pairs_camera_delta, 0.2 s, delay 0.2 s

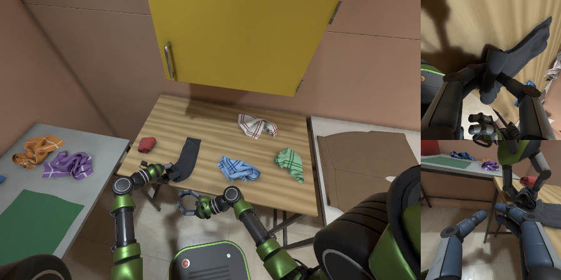R -130 261 791, -92 -16 37, 29 -90 33, 14, tips 0 -16 145, 12 15 147, -12 15 147. L -188 156 857, 41 15 90, 59 -80 -14, 9, tips 0 13 144, 12 -12 146, -12 -14 146. Base. Head -9 54. Camera 1595, 0 -58 -81

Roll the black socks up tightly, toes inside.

R: position x=+0 y=+0 z=+0 thumb thumb_x=+0 thumb_y=-1 thumb_z=+1 index index_x=+0 index_y=+0 index_z=+0 middle middle_x=+0 middle_y=-1 middle_z=+0 | L: position x=+1 y=-2 z=-3 rotation rx=-3.0 ry=-3.0 rz=+1.5 grip=-9 thumb thumb_x=+0 thumb_y=-3 thumb_z=-1 index index_x=+0 index_y=+3 index_z=-1 middle middle_x=+0 middle_y=+1 middle_z=+0 | base forward=+0 left=+0 turn_left=+0.0 | head pan=+0.0 tilt=-0.1
